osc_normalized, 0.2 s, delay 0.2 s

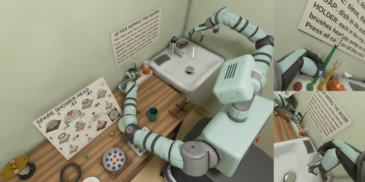R 521 -382 313, 0 0 -100, 94 34 0, 52, tips 12 7 105, 17 71 106, 3 71 105. L 727 -28 139, 20 -94 -26, -98 -21 -1, 7, tips 13 -29 104, 20 -49 105, 5 -48 106. Base. Camera 112 494 968, 46 -39 -80, -69 -73 -4

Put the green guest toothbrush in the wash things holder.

[0.000, 0.000, 0.000, 0.000, 0.000, 0.000, -0.28, 0.000, 0.000, 0.000, 0.000, 0.000, 0.000, 0.000, 0.000, 0.000, 0.000, -0.001, -0.060, 0.015, -0.001, -0.001, 1.00, 0.000, 0.000, 0.000, 0.000, 0.000, 0.000, 0.000, 0.000, 0.000, 0.000, 0.000, 0.000]
